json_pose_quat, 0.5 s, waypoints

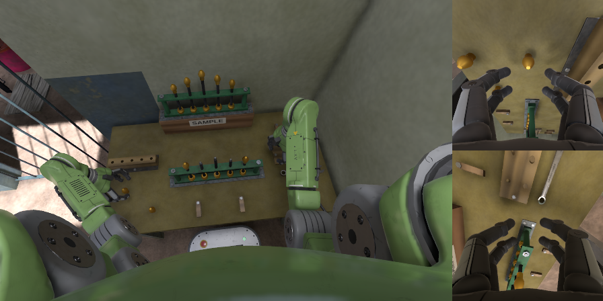R 409 -249 160, -1 1 -100, -95 -31 0, 40, tips 18 -28 147, 18 28 146, -18 28 146, -18 -28 146. L 366 379 68, 1 -30 -95, 100 2 0, 56, tips 18 36 147, 18 -36 146, -18 -35 146, -18 35 146. Base. Camera 94 -5 887, 43 -5 -90, -11 -99 0
{"right": {"position": [0.409, -0.249, 0.160], "rotation": [0.001, -0.808, 0.589, 0.004], "gripper": 0.040, "thumb": [0.018, -0.028, 0.147], "index": [0.018, 0.028, 0.146], "middle": [-0.018, 0.028, 0.146], "ring": [-0.018, -0.028, 0.146]}, "left": {"position": [0.366, 0.379, 0.068], "rotation": [0.109, 0.693, 0.705, -0.107], "gripper": 0.056, "thumb": [0.018, 0.036, 0.147], "index": [0.018, -0.036, 0.146], "middle": [-0.018, -0.035, 0.146], "ring": [-0.018, 0.035, 0.146]}, "base": [0.000, 0.000, 0.000]}

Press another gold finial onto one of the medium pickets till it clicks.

{"right": {"position": [0.409, -0.250, 0.160], "gripper": 0.041, "thumb": [0.018, -0.029, 0.146], "index": [0.018, 0.029, 0.146], "middle": [-0.018, 0.027, 0.146]}, "left": {"position": [0.366, 0.378, 0.062], "rotation": [0.107, 0.693, 0.705, -0.104], "thumb": [0.019, 0.036, 0.147], "middle": [-0.018, -0.036, 0.146], "ring": [-0.018, 0.036, 0.146]}, "base": [-0.001, 0.001, 0.000]}
